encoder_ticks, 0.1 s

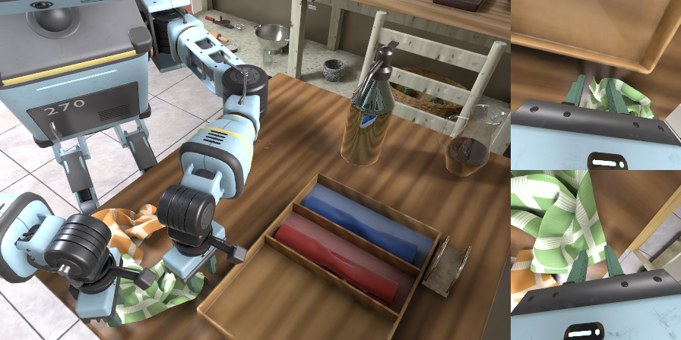R joints 119 14 -86 66 83 -91 -16, 626 -80 773, 0 -1 -100, 93 -38 1, 31. L joints 122 13 -91 63 -92 87 -105, 637 85 774, 0 0 -100, 42 -91 0, 39. Torso joints 279. Base. Camera 1019 4 1446, -63 33 -71, 47 88 0
3402,2205,1074,2802,2993,1016,1869,31,3437,2198,1012,2762,1001,3041,850,39,279,0,0,2048

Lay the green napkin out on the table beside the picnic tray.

3399,2204,1073,2800,2991,1019,1868,24,3434,2197,1011,2760,1000,3038,849,34,279,0,0,2048
